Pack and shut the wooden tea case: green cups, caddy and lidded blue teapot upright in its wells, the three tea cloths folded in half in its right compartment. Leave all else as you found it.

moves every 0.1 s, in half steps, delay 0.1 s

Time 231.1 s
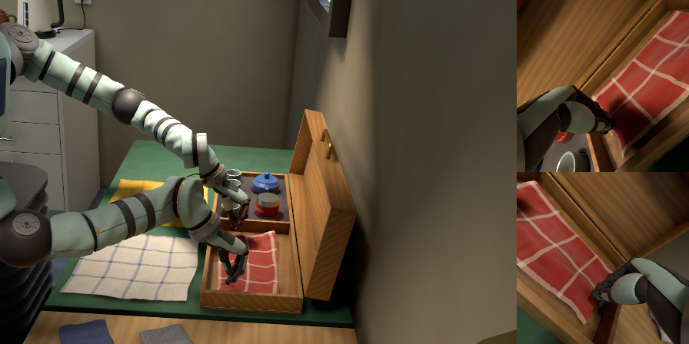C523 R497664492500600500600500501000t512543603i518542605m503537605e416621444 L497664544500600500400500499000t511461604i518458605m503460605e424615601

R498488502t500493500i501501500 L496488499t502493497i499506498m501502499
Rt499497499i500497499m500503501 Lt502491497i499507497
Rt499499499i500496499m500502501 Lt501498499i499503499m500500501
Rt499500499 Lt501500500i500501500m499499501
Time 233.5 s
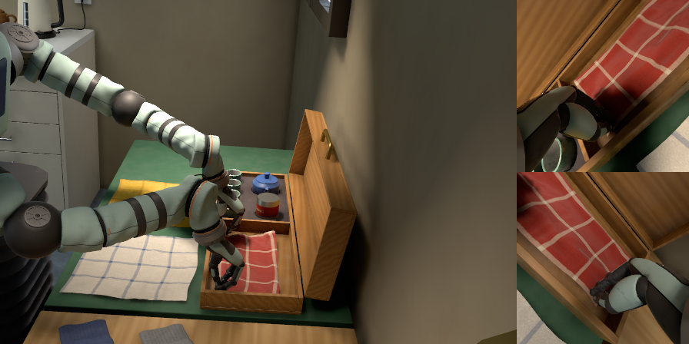C523 R492670491475597500597525502000t512540602i521543606m503539604e418620449 L491670545476597499403476498000t512462603i520458605m503458605e425615597

Li500501500
Lt500494500i499506498m500504500
Lt502484495i497513494m500507497
Lt503475489i496519490m501510495
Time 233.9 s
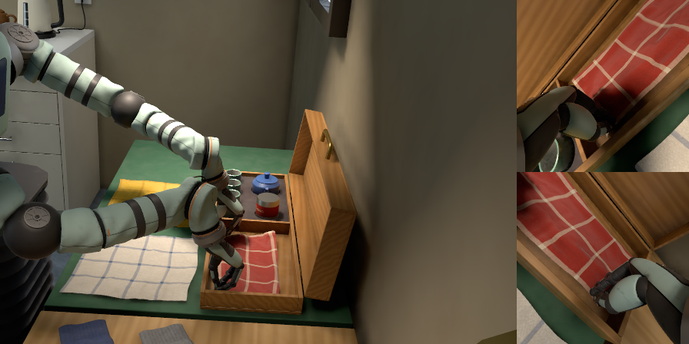C523 R492671491475597500597525502000t512540602i521543606m503539604e418620449 L491671545476597499403476498000t511461603i519459605m502460605e425616597

Lt504474487i497519490m502509495
hold
R498498500 Lm500511494
R496500501
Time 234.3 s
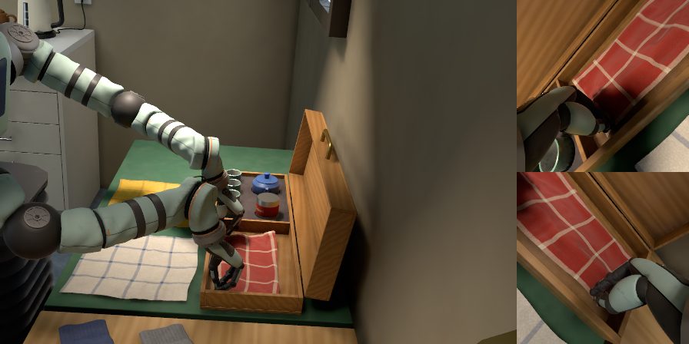C523 R492671491476597500597524502000t512540602i521543606m503539604e418620449 L491671545476597499403476498000t511458603i517461604m503459606e425616597

R496500503i499498499 Lt505475488i497518490
R498500500t499501500i498497499m500498501 Lm501511494
R496500501t500511497i497491497m500495499
R496502501t502521492i497485493m501492497 Lt505475487i497517490
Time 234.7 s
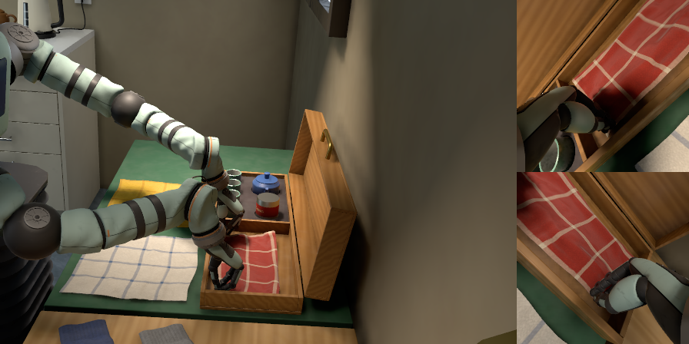C523 R492672491476597500597524502000t512540602i520542605m503537605e418620449 L491671545476597499403476498000t511458604i518462604m503459606e425616597

R496502501t503525488i496482491m501492495
R496502501t504524488 L496498501
Ri500483491m500491494
hold
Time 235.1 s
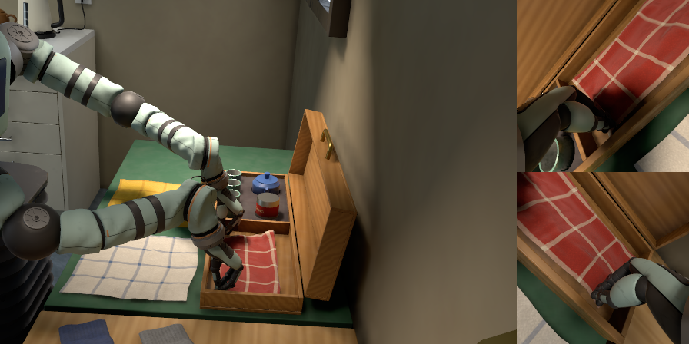C523 R492672491476597499597524502000t512543603i518540605m505538605e418621449 L490671545476597499403476498000t511458604i518462604m504459606e425616597

Rt504524488i498483491
hold
hold
hold
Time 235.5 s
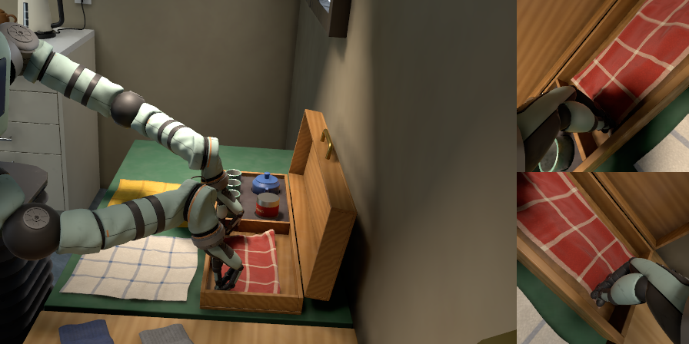C523 R492672491476597499597524502000t512544603i518540605m504538605e418621449 L490671545476597499403476498000t511458604i518462604m504459606e425616597

hold
hold
hold
hold
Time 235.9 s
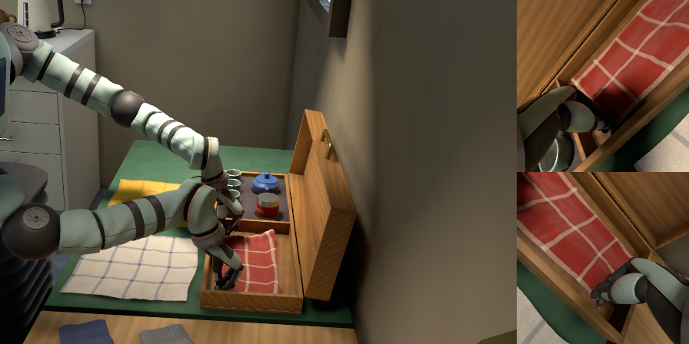C523 R492672491476597499597524502000t512544603i518540605m504538605e418621449 L490671545476597499403476498000t511458604i518462604m504459606e425616597

hold
hold
hold
hold
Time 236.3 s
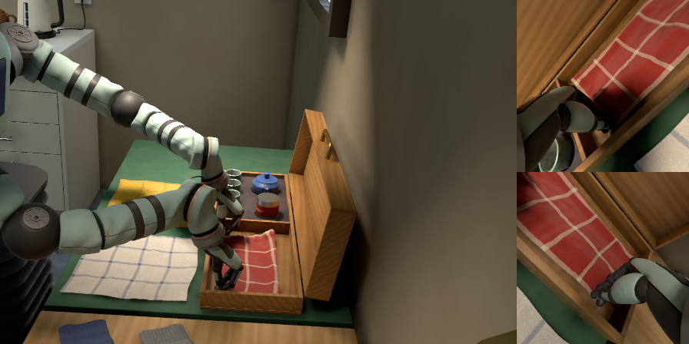C523 R492672491476597499597524502000t512544603i518540605m504538605e418621449 L490671545476597499403476498000t511458604i518462604m504459606e425616597

hold
hold
Lt501503501i500498501m499500500
Lt501505500i501496501m499499500
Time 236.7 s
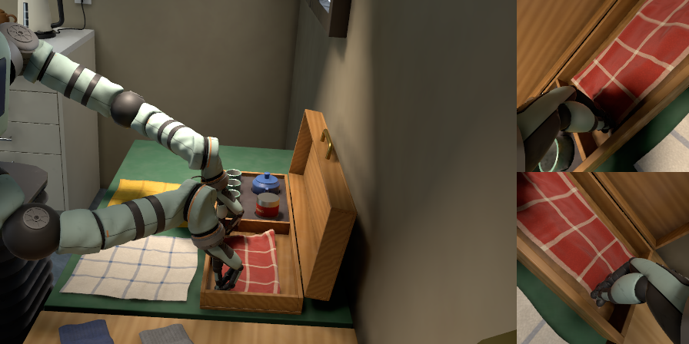C523 R492672491476597499597524502000t512544603i518540605m504538605e418621449 L490671545476597499403476498000t511458604i518461604m503459606e425616597

Lt504476487i498516491m501510494
Lt505474487i497520490m501511494
hold
Li497517491m501512494
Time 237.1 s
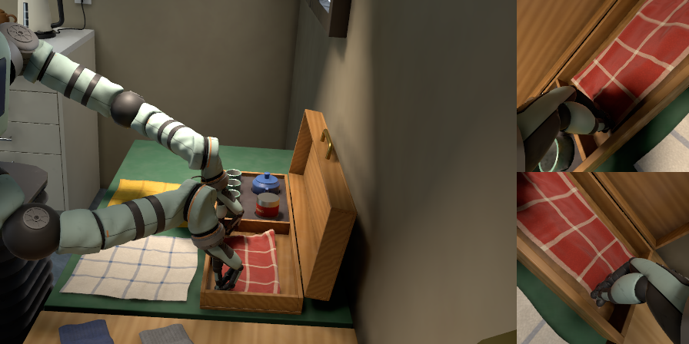C523 R492672491476597499597524502000t512544603i518540605m504538605e418621449 L490671545476597499403476498000t511458604i518462604m506458606e425616597

hold
hold
L498500502
L498502502
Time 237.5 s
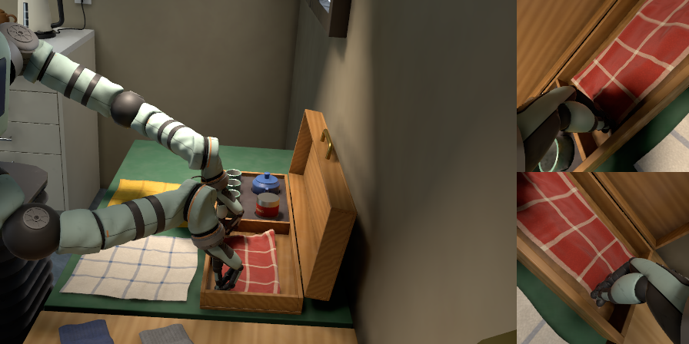C523 R492672491476597499597524502000t512544603i518540605m504538605e418621449 L490671545476597499403476498000t511458604i518462604m504459606e424616597

L498502500
hold
hold
hold
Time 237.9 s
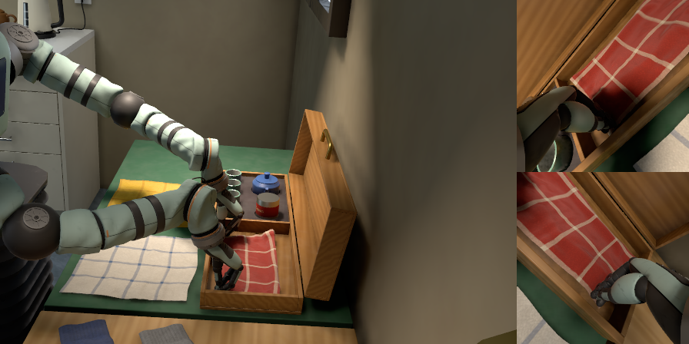C523 R492672491476597499597524502000t512544603i518540605m504538605e418621449 L490672545476597499403476498000t511458604i518462604m504460606e424616597

R498502502 L502500502
R502502502 L504498501
R504502501 L506498501
R506502501 L510498500
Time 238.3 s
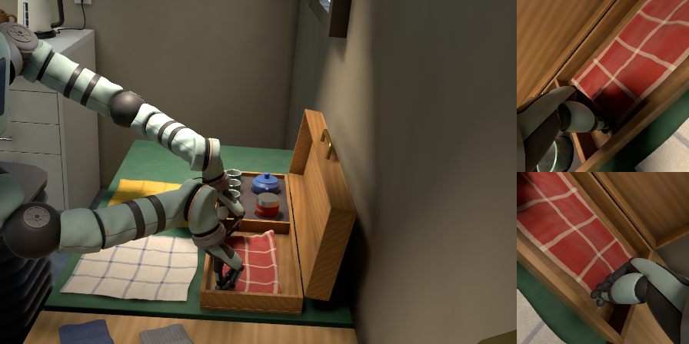C523 R492672491476597499597524502000t512544603i518540605m504538605e419620449 L492672545476597499403476498000t511458604i518462604m504460606e425616596

R508502501 L510498500
R508502501 L510498500
R508502501 L512498500
R508502501 L512498502
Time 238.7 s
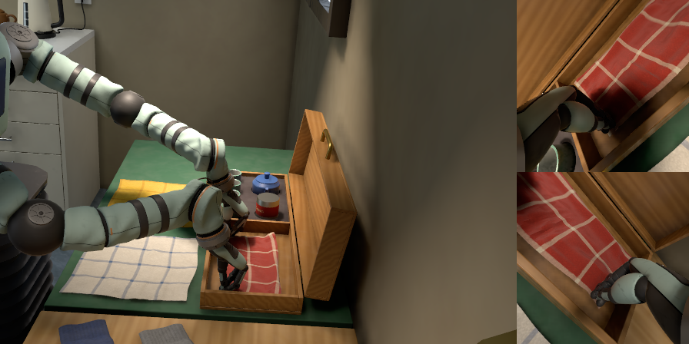C523 R495672491476597500597524502000t512544603i518540605m504538605e420620451 L494672545476597499403476498000t511458604i518462604m504460606e425614593

R508502501 L510498500
R508502501 L510498500
R506502501 L508498501
R504502501 L506498501
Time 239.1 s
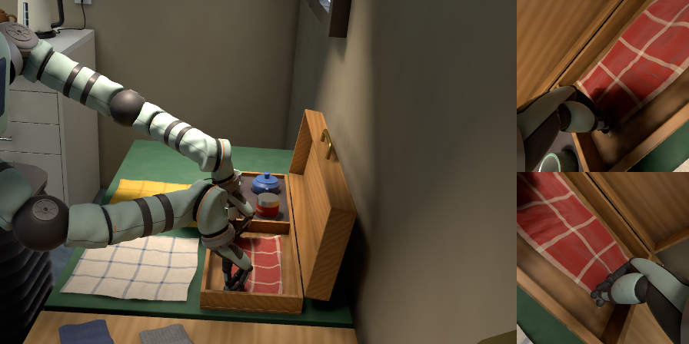C523 R497672491476597500597524501000t512544603i518540605m504538605e421619453 L497672545476597499403476498000t511458604i518462604m504460606e426613590

R504502501 L504498501
L504498501
R500502502
L498498500
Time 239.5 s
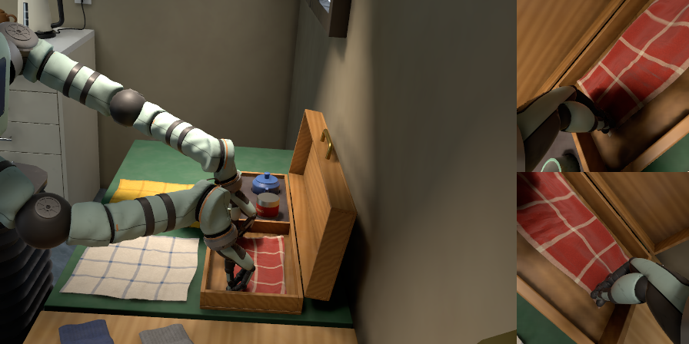C523 R498672491476597499597524502000t512544603i518540605m504538605e421618454 L498672545476597499403476498000t511458604i518463604m504460606e426612589

hold
hold
hold
hold
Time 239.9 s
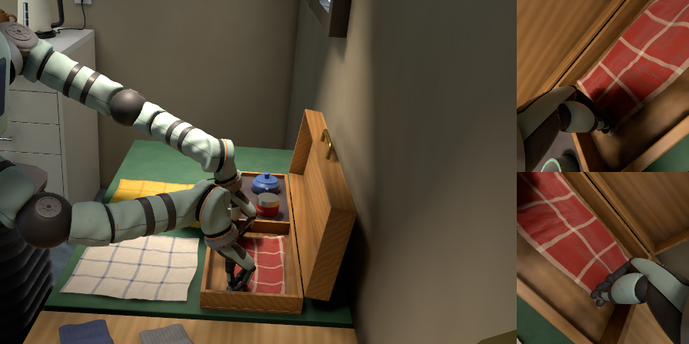C523 R498672491476597499597524502000t512544603i518540605m504538605e421618454 L498672545476597499403476498000t511458604i518463604m504460606e426612589

hold
hold
hold
hold
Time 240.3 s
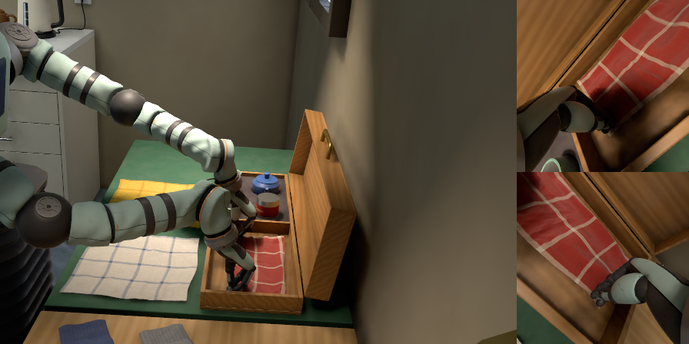C523 R498672491476597499597524502000t512544603i518540605m504538605e421618454 L498672545476597499403476498000t511458604i518463604m504460606e426612589

hold
hold
hold
hold
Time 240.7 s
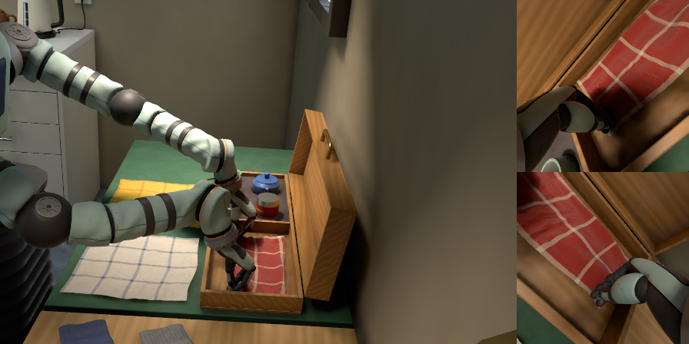C523 R498672491476597499597524502000t512544603i518540605m504538605e421618454 L498672545476597499403476498000t511458604i518463604m504460606e426612589

hold
hold
hold
hold
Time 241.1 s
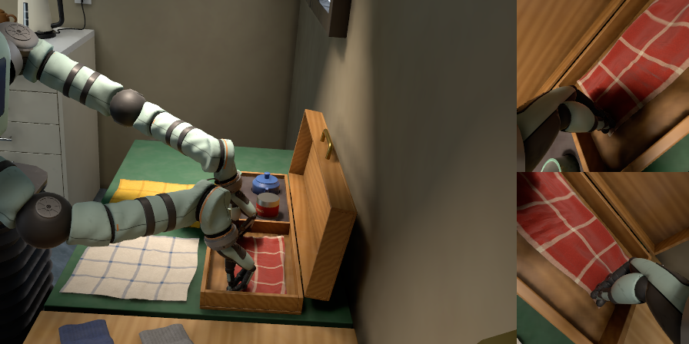C523 R498672491476597499597524502000t512544603i518540605m504538605e421618454 L498672545476597499403476498000t511458604i518462604m504460606e426612589

hold
hold
hold
hold
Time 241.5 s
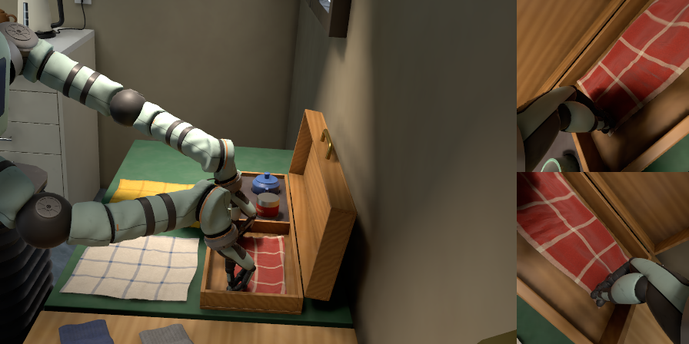C523 R498672491476597499597524502000t512544603i518540605m504538605e421618454 L498672545476597499403476498000t511458604i518462604m504460606e426612589

hold
hold
hold
hold
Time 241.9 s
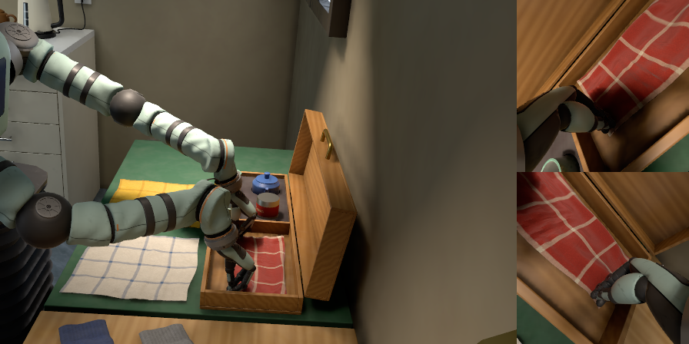C523 R498672491476597499597524502000t512544603i518540605m504538605e421618454 L498672545476597499403476498000t511458604i518462604m504460606e426612589

hold
hold
hold
hold
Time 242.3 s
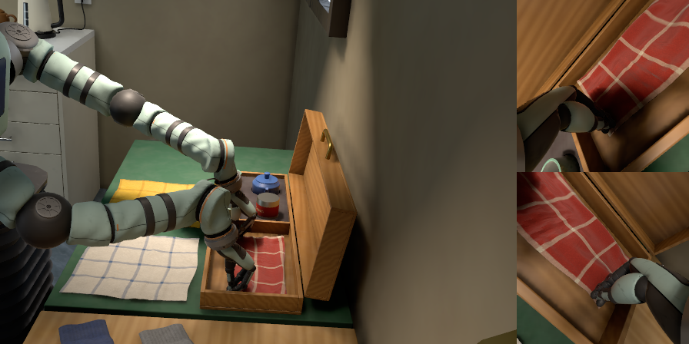C523 R498672491476597499597524502000t512544603i518540605m504538605e421618454 L498672545476597499403476498000t511458604i518462604m504460606e426612589

R498498500 L498494500
R498492500500500498500t503516492i498489494m500496496 L498490500500500498500t504482491i498510494m500505496
R496482501501500494500t502494500i500505500m499512502 L496480501499502496500t502504499i500495500m500492499
R494474501501500492500t501474502i500521501m499521501 L492472503501502494500t501524502i501478502m500482500
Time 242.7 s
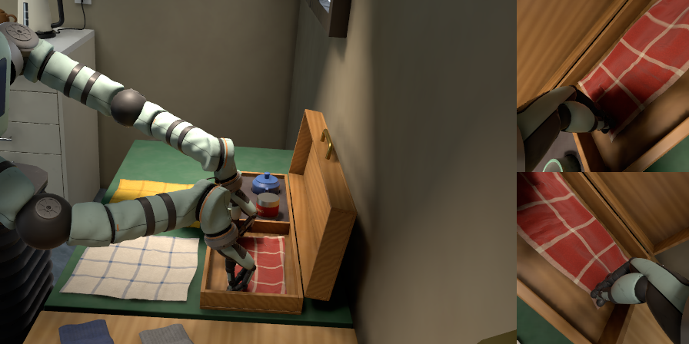C523 R498671491478597500597522502000t512545602i519541605m503539605e421618452 L498670545477597499403477499000t511457603i518461604m502458606e426612591

R490466502500500490500t501472503i499523501m499524502 L486466502500500490500t503526502i501476502m501477500
R484464503500502490500t502473503i500518500m500522501 L482464501500500488500i501480502m500482501
R480466503500500490500t500483500i499510499m501512499 L478466500500500490500t501517500i499486500m500489500
R480468503500500488500 L477470498498500490500
